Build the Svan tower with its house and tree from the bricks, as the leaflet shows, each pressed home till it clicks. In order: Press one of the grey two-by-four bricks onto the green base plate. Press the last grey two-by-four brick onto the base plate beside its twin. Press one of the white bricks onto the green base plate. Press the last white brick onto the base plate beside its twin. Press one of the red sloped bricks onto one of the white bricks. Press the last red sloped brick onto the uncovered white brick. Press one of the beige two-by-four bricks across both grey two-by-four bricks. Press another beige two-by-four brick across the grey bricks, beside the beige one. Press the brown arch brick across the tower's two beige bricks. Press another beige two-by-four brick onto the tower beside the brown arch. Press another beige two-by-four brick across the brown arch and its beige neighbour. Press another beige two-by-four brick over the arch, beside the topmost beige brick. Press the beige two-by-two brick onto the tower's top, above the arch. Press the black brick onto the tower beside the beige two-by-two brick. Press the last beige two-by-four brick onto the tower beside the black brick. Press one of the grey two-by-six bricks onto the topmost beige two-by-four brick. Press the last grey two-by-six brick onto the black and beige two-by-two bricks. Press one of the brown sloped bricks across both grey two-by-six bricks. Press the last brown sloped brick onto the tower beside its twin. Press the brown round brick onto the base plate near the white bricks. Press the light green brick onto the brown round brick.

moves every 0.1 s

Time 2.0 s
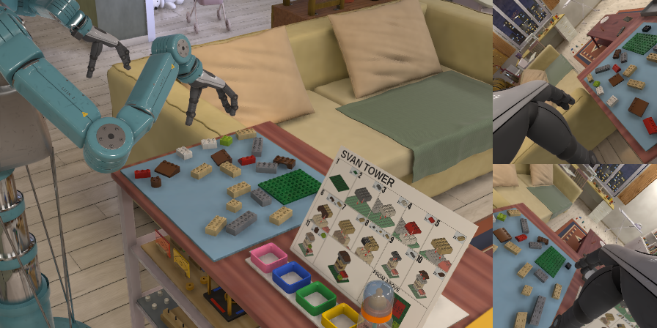C530 R478681618500600500583500556096t515488623i521606624m504606625e430662544 L402684699500600500417500444096t515512623i521394624m504394625e333645740

hold
B502497496
B509488486
B517477472
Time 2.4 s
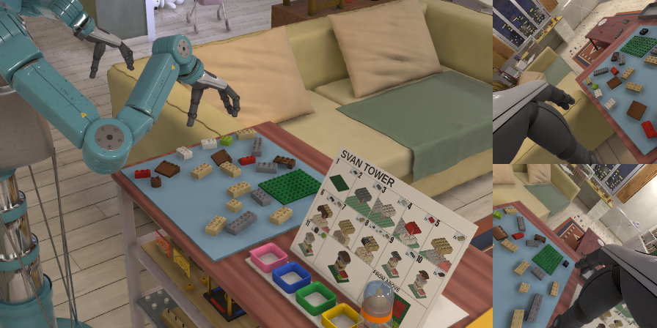C530 R481680613501600500584500554096t515488623i521606624m504606625e431662541 L406684696500600500415500447096t515512623i521394624m504394625e338645739

B524466460
B529457450
B533452444
B534450442
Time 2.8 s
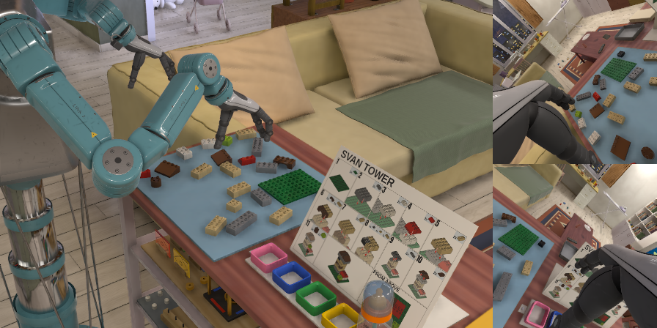C530 R500681581500600500592500540096t515488623i521606624m504606625e439662520 L440684675500600500408500460096t515512623i521394624m504394625e374645730

B532452444
B529457449
B525464458
B518474469
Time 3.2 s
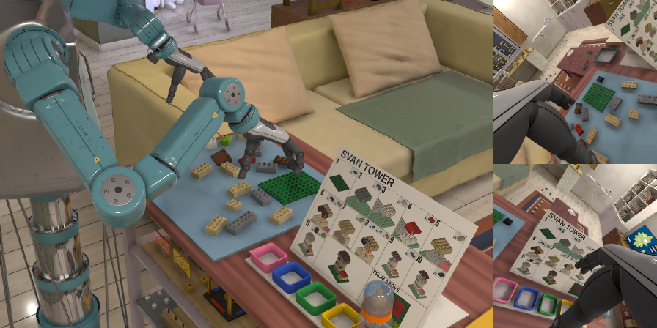C530 R513681549500600500596500526096t515488623i521606624m504606625e443662496 L467684650500600500403500474096t515512623i521394624m504394625e412645713

B510486483
hold
hold
hold
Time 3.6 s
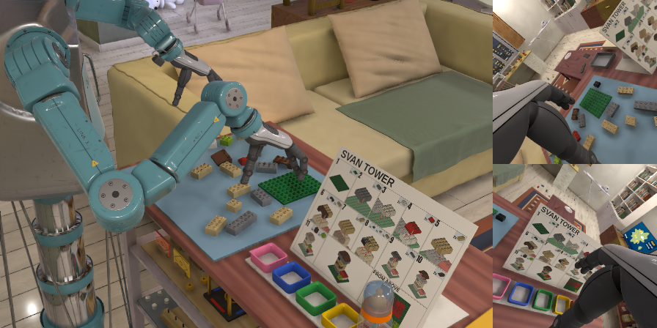C530 R514681546500600500597500525096t515488623i521606624m504606625e444662492 L469684648500600500403500476096t515512623i521394624m504394625e419645709

hold
hold
hold
hold
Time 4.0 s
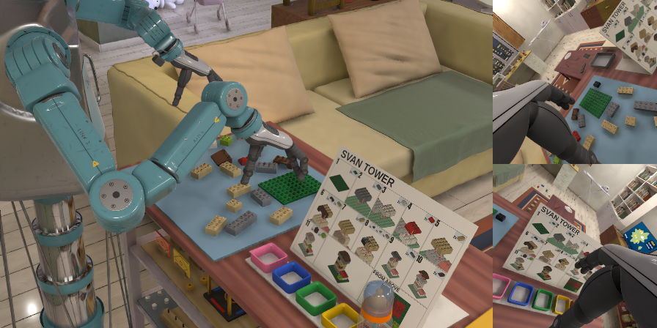C530 R514681546500600500597500525096t515488623i521606624m504606625e444662492 L469684647500600500403500476096t515512623i521394624m504394625e419645710

L503502501500503500500t500498501i500502501m500502500
L508504500500507500500t500496501i500505501m500505500
L513507500500511500500t500496501m500505500
L516509500500514500500t500496501i500502501m500501500
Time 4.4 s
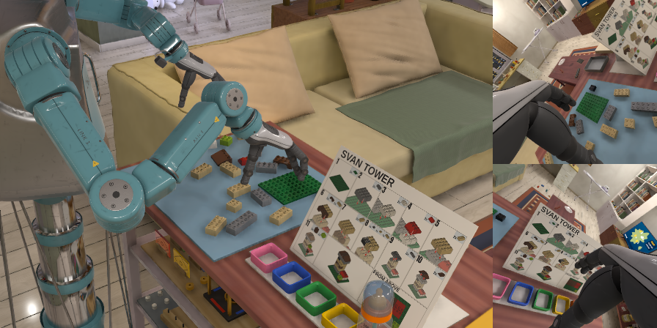C530 R514681546500600500597500525096t515488623i521606624m504606625e444662492 L473686647500600500401500487094t515508624i521399625m504398625e418645711

L519510500500516500500t500492501i500503501m500501500
L521511501500518500500t500499500i500501500m500501500
L522511501499518500500
L522511501499518499500m500501500
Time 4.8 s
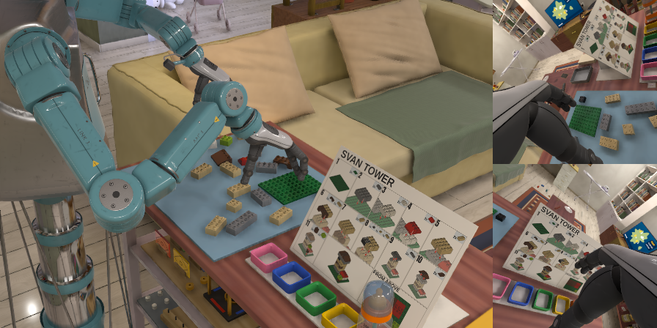C530 R514681546500600500597500525096t515488623i521606624m504606625e444662492 L482691647499600500401499513091t515506624i521400626m504399625e417644712

L522511500500519499500
L522511500500519500500
L522511500500518500500
L521512501500518499500e509495495
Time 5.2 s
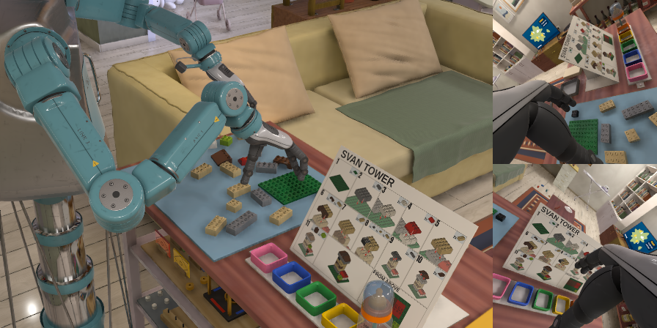C530 R514681546500600500597500525096t515488623i521606624m504606625e444662492 L491695647499600500408499539092t515507624i521400625m504399625e419643711

L521512501500519499500
L522511501500519500500
L522511500500519500500
L522512500500518500500
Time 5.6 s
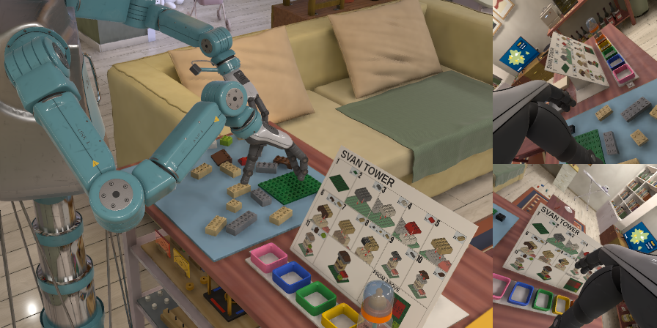C530 R514681546500600500597500525096t515488623i521606624m504606625e444662492 L500700647499600500422499563092t515507624i521400625m504399625e424642706

L522512501500518499500
L521511501500518499500
L519510501500517500500
L516508500500515500500
